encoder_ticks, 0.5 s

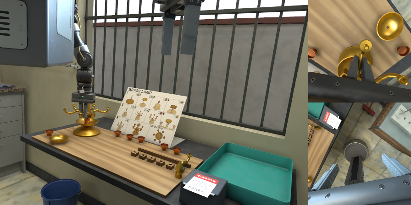R joints 122 27 -93 140 -75 28 -154, 350 -165 466, 0 0 -100, 0 -100 0, 110. L joints 40 101 -104 110 -27 -9 166, 136 613 129, -1 -1 -100, -96 27 1, 10. Torso joints 931. Camera 215 -570 437, 24 95 -18, 97 -23 8
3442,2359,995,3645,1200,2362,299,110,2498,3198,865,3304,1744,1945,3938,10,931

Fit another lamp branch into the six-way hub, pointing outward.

3442,2359,995,3645,1200,2362,299,110,2498,3198,865,3305,1744,1944,3938,26,931
